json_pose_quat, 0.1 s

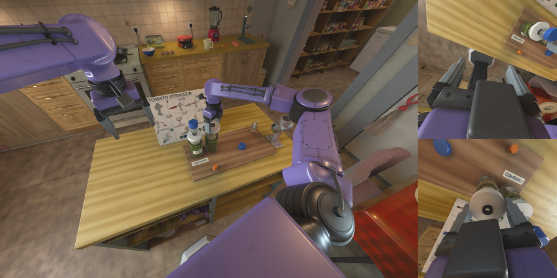R 547 -342 212, 0 0 -100, -36 93 0, 76. L 489 -15 425, 0 0 -100, 0 -100 0, 94. Base. Camera 115 -42 718, 55 -35 -76, -54 -84 0
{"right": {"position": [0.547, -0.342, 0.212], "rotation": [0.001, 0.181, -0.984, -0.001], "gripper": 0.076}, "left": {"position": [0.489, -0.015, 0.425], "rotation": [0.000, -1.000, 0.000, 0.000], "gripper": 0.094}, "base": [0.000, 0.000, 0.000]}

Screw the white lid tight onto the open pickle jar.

{"right": {"position": [0.553, -0.340, 0.194], "rotation": [0.000, 0.181, -0.984, -0.001], "gripper": 0.066}, "left": {"position": [0.489, -0.014, 0.425], "rotation": [0.000, -1.000, 0.000, -0.001]}}
